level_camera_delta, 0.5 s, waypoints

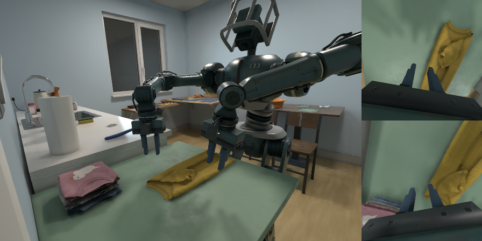R -119 251 606, 3 100 -1, 99 -3 -13, 33. L 93 247 486, -15 98 16, -68 -22 70, 30. Base. Camera 1182, -1 23 97, 100 5 0

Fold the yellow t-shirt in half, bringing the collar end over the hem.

R489518497486559471500 L417525491492499492500
